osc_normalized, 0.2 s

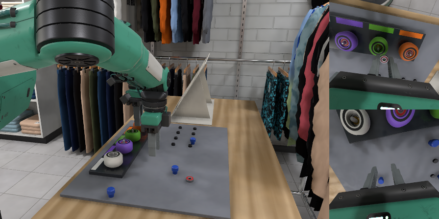R 546 -112 69, 0 0 -100, 30 95 0, 36. L 503 71 90, 1 0 -100, 30 95 0, 21. Base. Camera 503 -834 421, 10 95 -30, 100 -10 1

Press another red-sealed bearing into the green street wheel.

[0.219, -0.205, -0.033, 0.000, 0.000, 0.000, 0.35, -0.089, -0.050, 0.011, 0.000, 0.000, 0.000, 1.00, 0.000, 0.000, 0.000]
